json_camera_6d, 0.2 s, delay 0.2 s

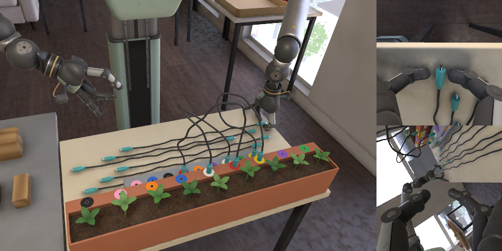R -207 -97 828, 86 34 39, -51 48 72, 27, tips 0 -23 145, 23 101 131, 0 21 147, -23 102 130. L 282 -4 1139, -6 76 65, 28 64 -72, 24, tips 0 22 129, 23 -101 130, 0 -20 130, -23 -100 131. Base. Camera 711, 7 -76 -64
{"right": {"position": [-0.207, -0.097, 0.828], "rotation": [-0.057, 0.811, -0.582, -0.509, 0.478, 0.716], "gripper": 0.027, "thumb": [0.000, -0.023, 0.145], "index": [0.023, 0.101, 0.131], "middle": [0.000, 0.021, 0.147], "ring": [-0.023, 0.102, 0.130]}, "left": {"position": [0.282, -0.004, 1.139], "rotation": [0.958, -0.135, 0.252, 0.279, 0.635, -0.720], "gripper": 0.024, "thumb": [0.000, 0.022, 0.129], "index": [0.023, -0.101, 0.130], "middle": [0.000, -0.020, 0.130], "ring": [-0.023, -0.100, 0.131]}, "base": [0.000, 0.000, 0.000]}

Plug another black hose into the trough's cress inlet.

{"right": {"position": [-0.207, -0.098, 0.828], "rotation": [-0.057, 0.811, -0.582, -0.509, 0.478, 0.716], "gripper": 0.027, "thumb": [0.000, -0.023, 0.145], "index": [0.023, 0.103, 0.128], "middle": [0.000, 0.022, 0.147], "ring": [-0.023, 0.103, 0.128]}, "left": {"position": [0.283, -0.004, 1.140], "rotation": [0.958, -0.135, 0.252, 0.279, 0.634, -0.721], "gripper": 0.016, "thumb": [0.000, 0.017, 0.129], "index": [0.023, -0.103, 0.129], "middle": [0.000, -0.015, 0.130], "ring": [-0.023, -0.102, 0.129]}, "base": [0.000, 0.000, 0.000]}
